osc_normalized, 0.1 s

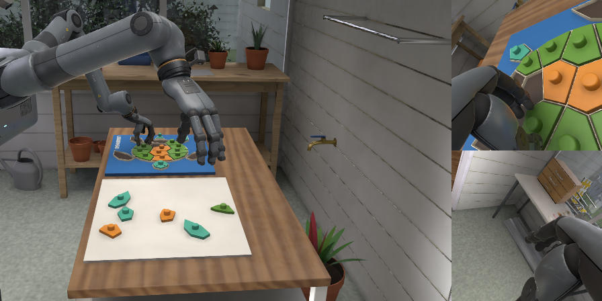R 739 -430 1230, 0 0 -100, 69 -72 0, 96, tips 17 -13 122, 29 106 123, 6 107 125, -18 107 121. L 353 607 850, -4 3 -100, -60 -80 0, 33, tips 16 -22 123, 26 -72 124, 6 -71 124, -13 -42 60. Base. Camera 871 -1325 1560, -8 93 -35, 99 10 4

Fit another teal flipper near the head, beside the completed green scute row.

[0.000, 0.000, 0.000, 0.000, 0.000, 0.000, -1.00, 0.000, 0.000, 0.000, 0.000, 0.000, 0.000, 0.000, 0.000, 0.000, 0.000, 0.000, 0.000, 0.026, -0.033, 0.051, -0.001, 0.001, -0.013, 0.21, 0.006, -0.009, 0.001, 0.000, 0.000, 0.000, 0.000, 0.000, 0.000, 0.001, 0.001, 0.010, 0.000, 0.000, 0.000]
